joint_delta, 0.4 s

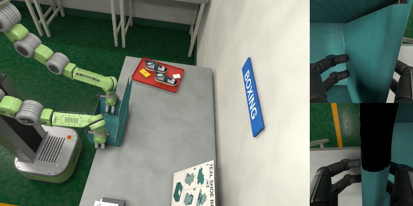R joints -7 25 20 40 32 -102 -51, 596 -130 819, 2 1 -100, 0 100 1, 5, tips 18 -5 127, 18 15 128, -18 15 129, -18 -5 129. L joints -9 23 25 38 33 -105 -48, 593 117 834, 0 0 -100, 0 100 0, 45, tips 18 29 131, 18 -32 131, -18 -32 131, -18 30 131. Torso joints 791. Base. Camera 892 -656 2014, -2 59 -80, 99 13 7

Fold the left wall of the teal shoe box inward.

R499514482484490515492495t500511491i500477484m500476483r500524480 L509505491496495509487499t500499500i500500500m500499500r500492500 B500500500
